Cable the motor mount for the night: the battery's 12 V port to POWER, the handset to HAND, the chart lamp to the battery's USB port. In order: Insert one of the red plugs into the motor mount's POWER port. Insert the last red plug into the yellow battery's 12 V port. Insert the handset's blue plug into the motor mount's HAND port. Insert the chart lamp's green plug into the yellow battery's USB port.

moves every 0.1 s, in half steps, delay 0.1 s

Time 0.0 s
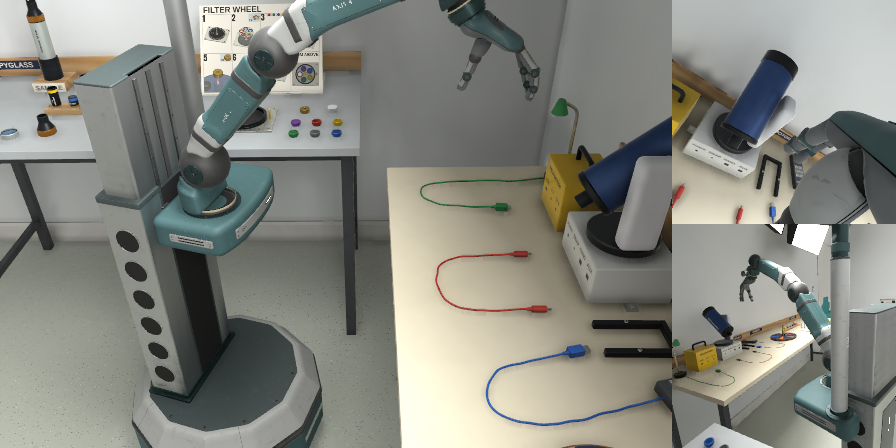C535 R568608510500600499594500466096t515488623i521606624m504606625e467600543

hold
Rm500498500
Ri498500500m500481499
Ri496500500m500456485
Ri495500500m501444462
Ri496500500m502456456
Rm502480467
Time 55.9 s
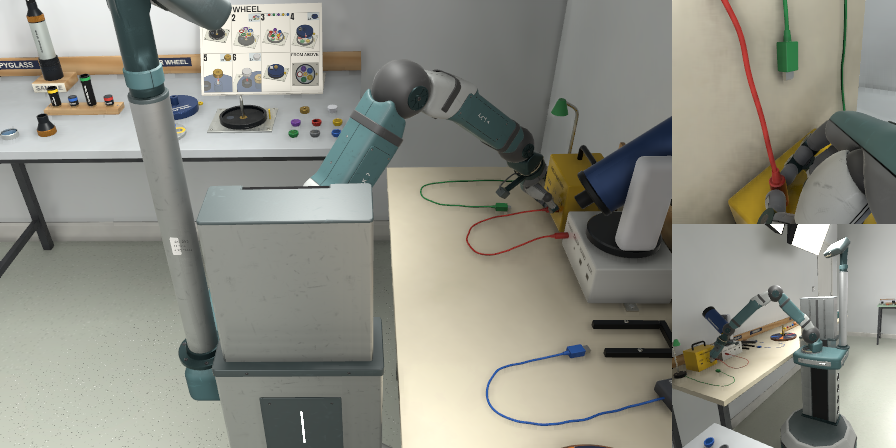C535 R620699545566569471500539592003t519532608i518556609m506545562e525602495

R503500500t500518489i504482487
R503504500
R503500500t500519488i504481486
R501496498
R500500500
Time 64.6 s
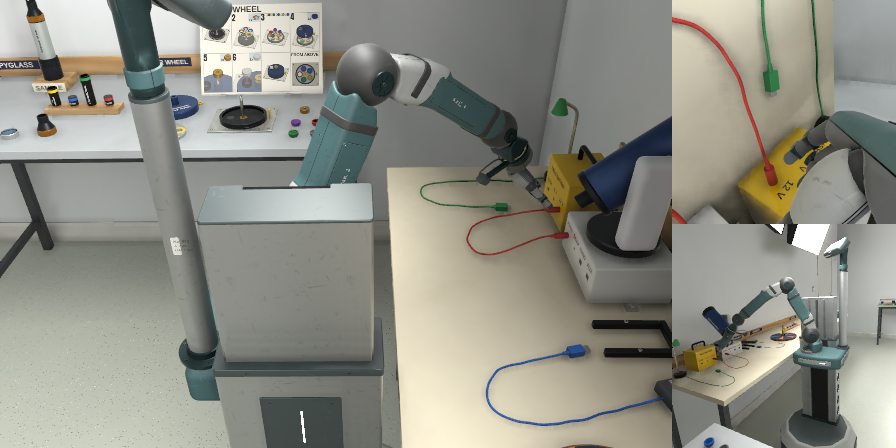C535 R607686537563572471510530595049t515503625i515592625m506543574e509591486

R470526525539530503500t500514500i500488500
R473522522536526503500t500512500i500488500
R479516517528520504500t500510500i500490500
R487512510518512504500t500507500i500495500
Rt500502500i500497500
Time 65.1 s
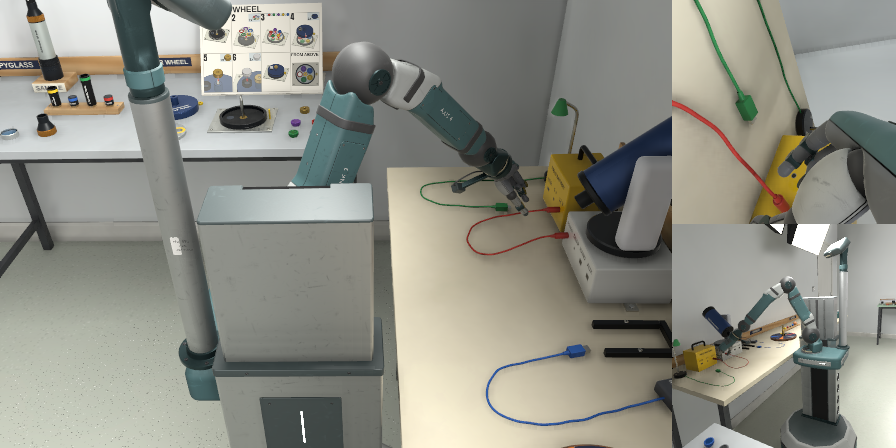C535 R600692542554581480532502595024t515520625i515573625m506543574e508591487

R498502503t500499500
Rt501505499i501491499m500500499
Rt500502500i500498500m500500501
B499500500
Ri499503500m500500501 B493500500
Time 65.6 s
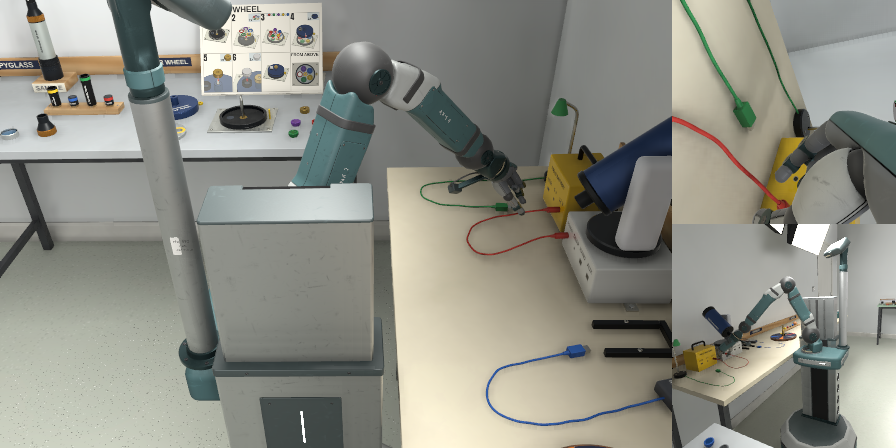C535 R599692543554582481533500595017t515524624i516568625m506543573e508591487

Rt500499500 B484500500
B473500499
B463500498
B455500497
B447500497
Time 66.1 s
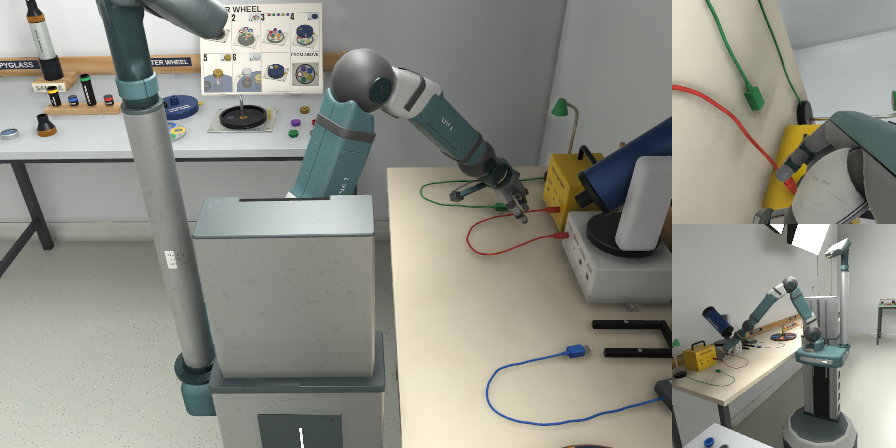C535 R599692530554582481532501595019t515523624i515570625m506543575e508591471

B441500497
B435500498
B432500498
B430500498
B430501498
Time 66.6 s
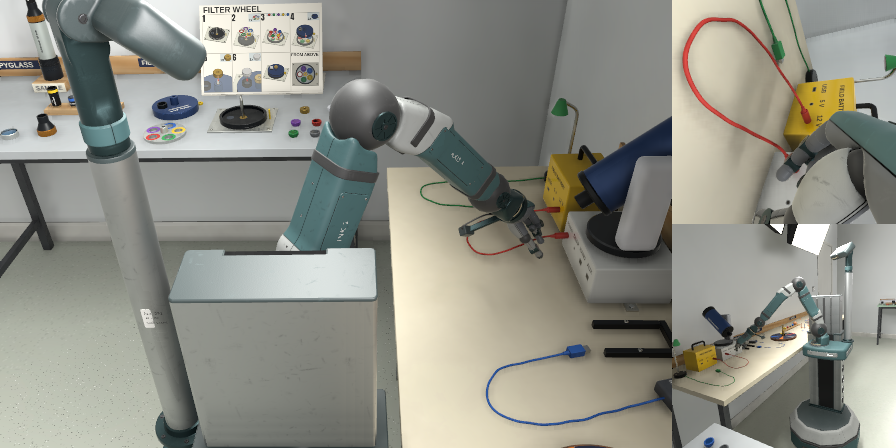C535 R599692500554582481533501594019t515523624i515570625m506543575e507591444

B432500499
B435500500
B439500500
B445500499
B453500500
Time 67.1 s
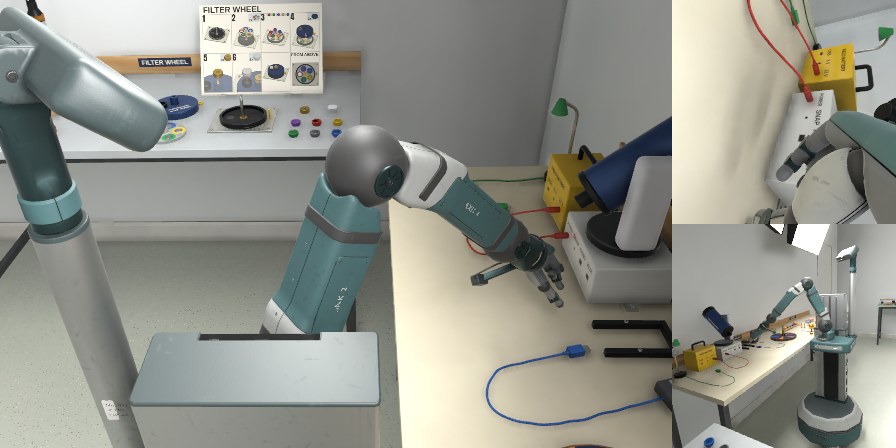C535 R598692461554582480533500594019t515523624i515570625m506543575e506591403

B461500499
B471500499
B481500500
B491500500
hold
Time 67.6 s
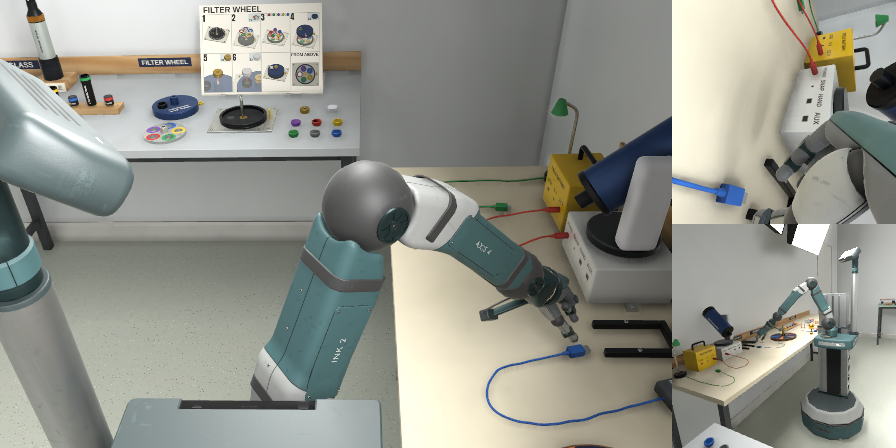C535 R597692444554582480534500594019t515523624i515570625m506543575e505591389

hold
hold
hold
R505518504t500496500i500504500 B500500500
R509538505i500505500
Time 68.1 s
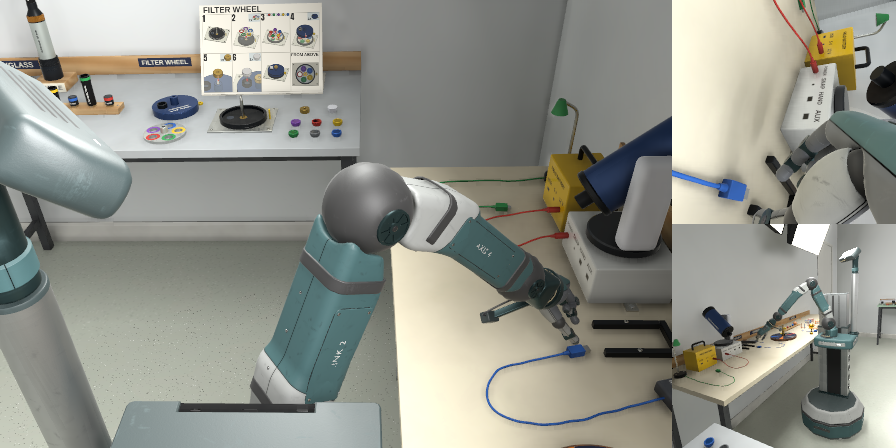C535 R597692444554582480534501594019t515523624i515570625m506543575e505591390

R514552505
R515554504501502498500
R509546502
R506534499
R501516498
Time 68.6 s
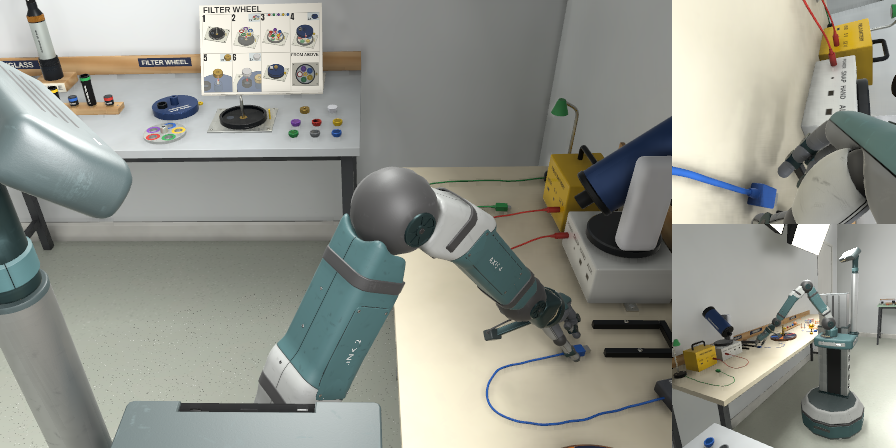C535 R600705445554582480535500594025t515519624i515575625m506543575e514596395

R500506500
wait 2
R500502500t501506500i500496500
R500500500
R500498500
Rt501505500i500496500
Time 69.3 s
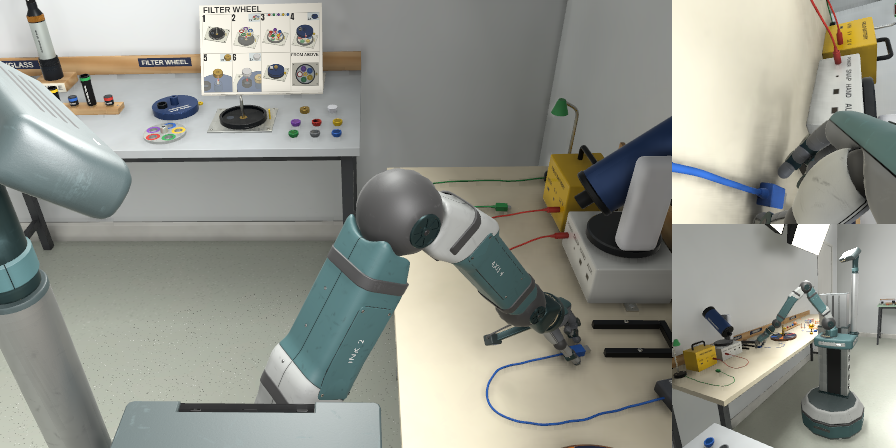C535 R601706445554582480535500594022t514522624i515574625m506543574e515596395

Rt501504500i500496500
Rt500504500i500496500
Rt500504500i500496500
Rt500504500i500496500
Rt500504500i500496500
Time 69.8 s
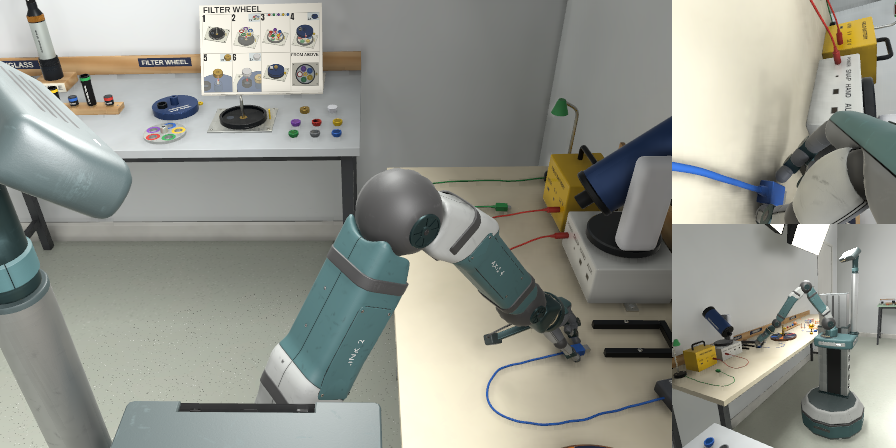C535 R601706445554582480535500594013t515528624i515569625m506543574e514596395

Rt500504500i500496500
Rt500504500i500495500
Rt500501500i500499500
Rt501504498i501495498m500500499
R500498500t501508497i501492497m500500497
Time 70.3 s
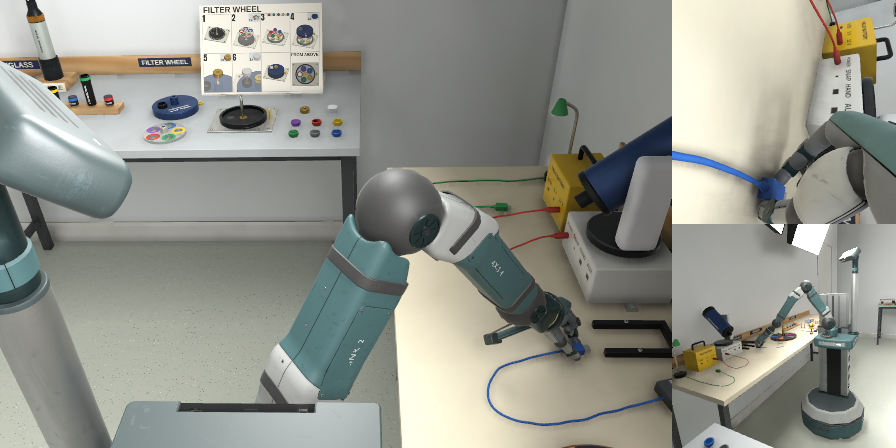C535 R600706445554582480535500594008t515531625i515565626m506543574e514596395

R499482502t501510497i501490497
R497462500i501492498m500500497
R493454500m500500497
R490458500m500500497
R494474501i501491498m500500497
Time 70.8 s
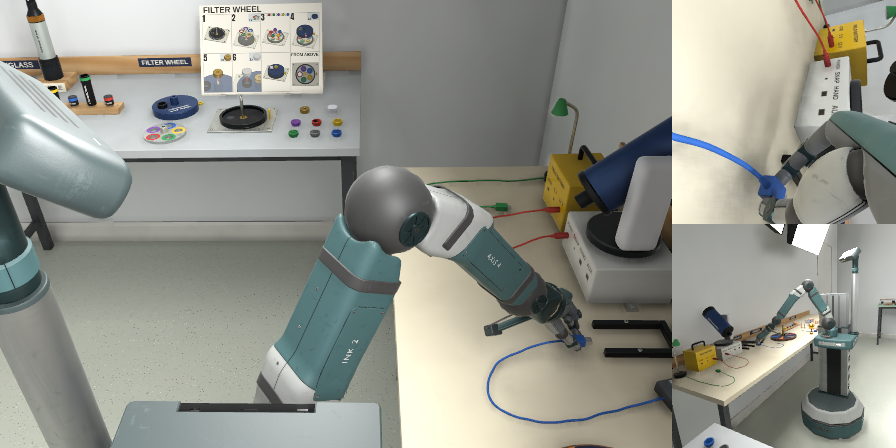C535 R599698445554582480534500594005t516533624i515564625m506543570e509593392

Rm500500497
hold
R500500500500500500500t500509498m500500497
hold
Ri502490497m500500497
hold
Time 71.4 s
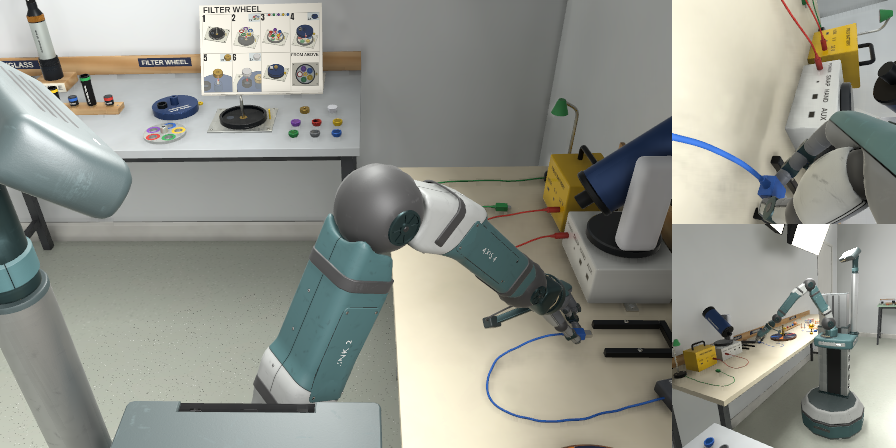C535 R599696445554582481534500594005t516534624i515563625m507543566e508592391

R501500498
Rm500501499
hold
hold
B504500501
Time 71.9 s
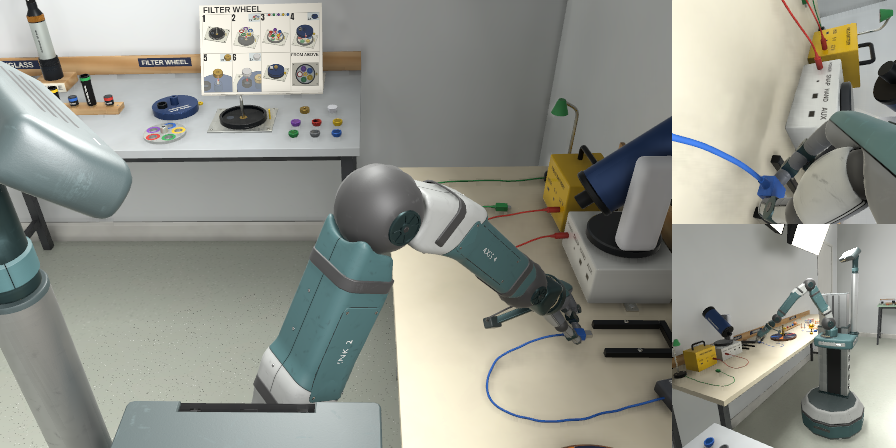C535 R599696445554582480534500594005t515534624i516563625m507544563e508592391

B516500503
B531500506
B538500508
B533500508
B518500505
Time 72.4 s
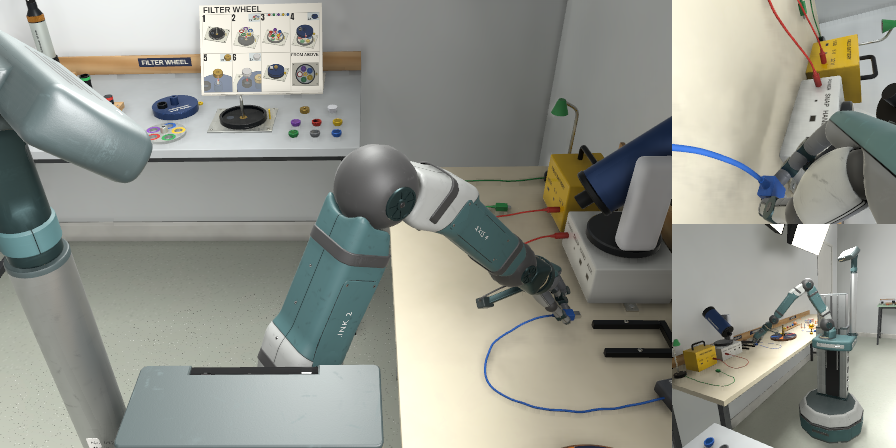C535 R598696462554582481533500595005t515533624i516563625m507544563e508592406

R500498497500500500500 B512500501
R500498497 B519500498
B532500497
B537500497
B529500498
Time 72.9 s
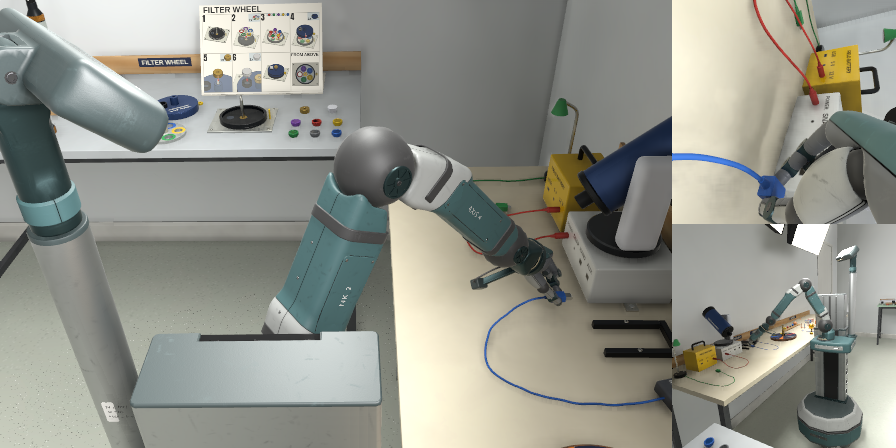C535 R598696472554582481533500595005t515533624i516563625m507544563e508592415

B513500499
hold
hold
hold
hold
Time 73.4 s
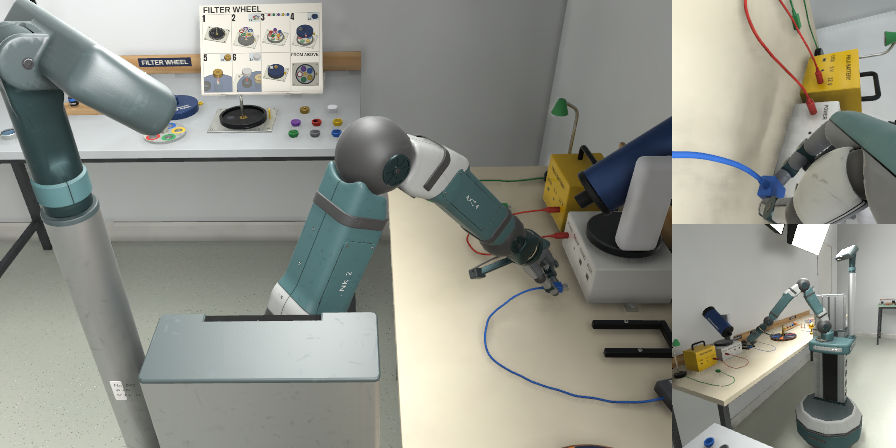C535 R599696477554582481533500594005t515533624i516563625m507544563e509592422

hold
R511488511501500498500t500511496i501488496
R523478526504500498500t501518494i503482494
R525476530505500497500t501519493i503481493
R521480525i503480493m500501500
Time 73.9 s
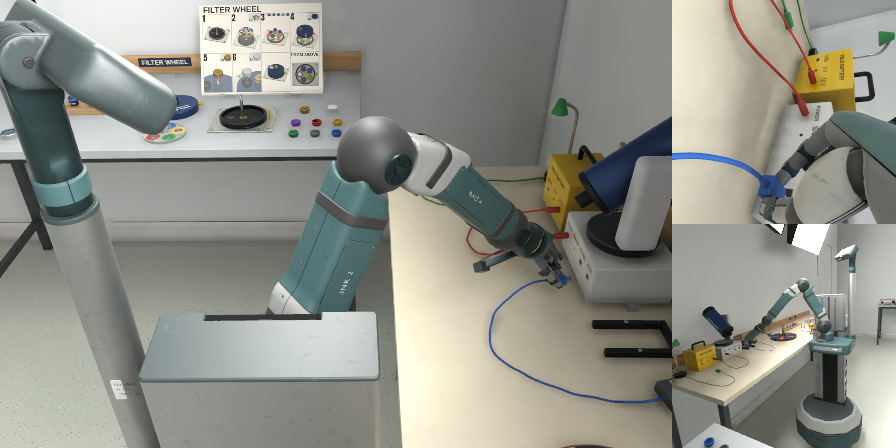C535 R603693481555582483533497594004t515534624i516563625m507544563e510593423

R512488514
R503496505501500498500
hold
hold
R504508518500496500500t501517494i503482493
